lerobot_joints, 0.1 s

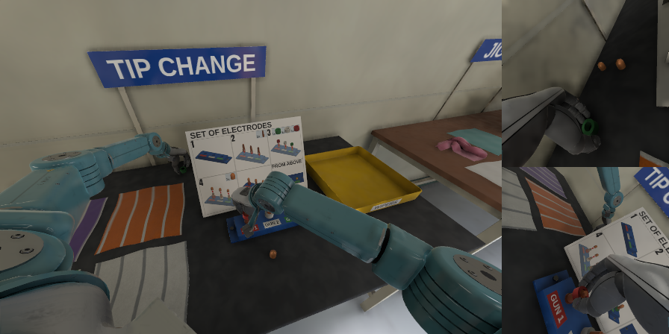R joints 78 -14 -89 71 53 -53 14, 433 237 76, 14 -1 -99, 29 96 3, 21, tips 14 29 125, 21 64 125, 4 65 125. L joints 59 66 -63 46 96 -37 -17, 527 644 18, 0 0 -100, -98 -21 0, 37, tips 15 -21 124, 21 -73 125, 4 -72 126. Torso joints 297. Base. Head 31 39. Camera 145 45 543, 66 41 -63, 52 -85 0
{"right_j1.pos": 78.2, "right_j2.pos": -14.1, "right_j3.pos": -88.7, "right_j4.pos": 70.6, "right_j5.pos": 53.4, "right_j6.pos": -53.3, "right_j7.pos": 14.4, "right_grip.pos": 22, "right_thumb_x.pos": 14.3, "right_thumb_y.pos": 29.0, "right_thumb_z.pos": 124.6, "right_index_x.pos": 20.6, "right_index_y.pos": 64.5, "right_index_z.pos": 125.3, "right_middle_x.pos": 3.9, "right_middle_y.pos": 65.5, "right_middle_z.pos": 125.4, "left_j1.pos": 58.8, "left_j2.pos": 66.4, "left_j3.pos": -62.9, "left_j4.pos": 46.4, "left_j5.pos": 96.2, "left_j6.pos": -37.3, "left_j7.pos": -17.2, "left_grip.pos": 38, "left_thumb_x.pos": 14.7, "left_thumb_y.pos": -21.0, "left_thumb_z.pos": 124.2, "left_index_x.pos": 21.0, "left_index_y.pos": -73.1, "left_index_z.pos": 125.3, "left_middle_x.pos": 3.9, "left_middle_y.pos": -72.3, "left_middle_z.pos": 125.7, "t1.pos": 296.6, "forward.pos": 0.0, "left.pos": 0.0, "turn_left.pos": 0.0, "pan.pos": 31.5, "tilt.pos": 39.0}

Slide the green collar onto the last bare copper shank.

{"right_j1.pos": 77.3, "right_j2.pos": -14.3, "right_j3.pos": -89.3, "right_j4.pos": 69.9, "right_j5.pos": 52.8, "right_j6.pos": -52.4, "right_j7.pos": 14.2, "right_grip.pos": 7, "right_thumb_x.pos": 16.7, "right_thumb_y.pos": 47.8, "right_thumb_z.pos": 118.9, "right_index_x.pos": 20.4, "right_index_y.pos": 53.1, "right_index_z.pos": 121.7, "right_middle_x.pos": 4.2, "right_middle_y.pos": 58.0, "right_middle_z.pos": 122.9, "left_j1.pos": 58.8, "left_j2.pos": 66.4, "left_j3.pos": -62.9, "left_j4.pos": 46.4, "left_j5.pos": 96.2, "left_j6.pos": -37.3, "left_j7.pos": -17.3, "left_grip.pos": 20, "left_thumb_x.pos": 14.7, "left_thumb_y.pos": -31.0, "left_thumb_z.pos": 124.2, "left_index_x.pos": 21.0, "left_index_y.pos": -62.1, "left_index_z.pos": 125.2, "left_middle_x.pos": 3.9, "left_middle_y.pos": -66.3, "left_middle_z.pos": 124.7, "t1.pos": 296.6, "forward.pos": -0.1, "left.pos": -0.2, "turn_left.pos": 0.0, "pan.pos": 31.4, "tilt.pos": 39.0}
